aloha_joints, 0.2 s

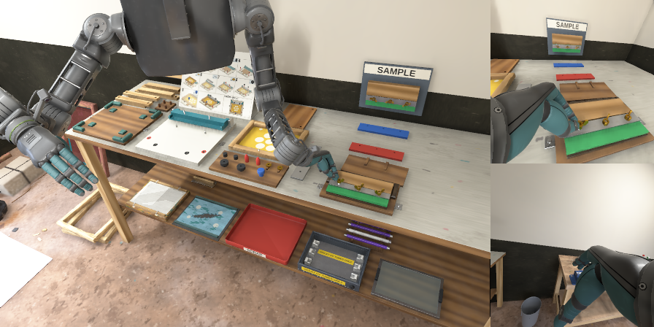R joints 44 36 -16 94 76 -71 1, 631 -201 429, 9 51 -86, 84 43 34, 96, tips 15 -12 123, 21 106 124, 4 106 125, -13 107 122. L joints -12 4 2 106 -45 -105 152, 344 443 62, 35 50 -79, 85 -53 4, 0, tips 16 -39 124, 17 -51 125, 6 -45 63, -10 -43 56. Torso joints 514. Base. Camera 1230 104 869, -79 3 -62, 11 99 -9
[-0.202, 0.068, 0.036, 1.847, -0.777, -1.841, 2.647, 0.00, 0.016, -0.039, 0.124, 0.017, -0.051, 0.125, 0.006, -0.045, 0.063, -0.010, -0.043, 0.056, 0.763, 0.628, -0.281, 1.642, 1.322, -1.231, 0.010, 1.00, 0.015, -0.012, 0.123, 0.021, 0.106, 0.124, 0.004, 0.106, 0.125, -0.013, 0.107, 0.122, 0.514, 0.000, 0.000, 0.000]

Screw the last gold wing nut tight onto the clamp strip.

[-0.206, 0.069, 0.040, 1.839, -0.773, -1.830, 2.652, 0.00, 0.020, -0.060, 0.115, 0.021, -0.029, 0.115, 0.006, -0.045, 0.063, -0.010, -0.043, 0.056, 0.764, 0.628, -0.281, 1.641, 1.323, -1.231, 0.010, 1.00, 0.015, -0.012, 0.123, 0.021, 0.106, 0.124, 0.004, 0.106, 0.125, -0.013, 0.107, 0.122, 0.514, 0.000, 0.000, 0.000]
